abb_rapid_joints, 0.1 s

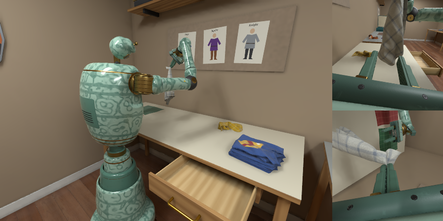R joints 89 20 -26 91 140 -134 -68, 499 -80 1297, 16 70 -70, -16 72 68, 1. L joints 39 19 -7 86 143 -101 -43, 516 118 1084, 0 -100 5, -99 -1 -17, 40. Torso joints 332. Base. Camera -503 -886 1320, 72 63 -29, 65 -76 -1
T_ROB_R: MoveAbsJ [89.1,20.2,-26.4,91.3,139.7,-133.8,-68.1], vmax, fine, tool0;
T_ROB_R: g_MoveTo 1.1;
T_ROB_L: MoveAbsJ [38.6,19.2,-6.6,86.3,143.3,-101.0,-43.1], vmax, fine, tool0;
T_ROB_L: g_MoveTo 39.9;
Set_torso [332.3];
Set_base [0.0,0.0,0.0];

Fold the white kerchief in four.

T_ROB_R: g_MoveTo 0.3;
Set_base [0.2,0.1,0.0];
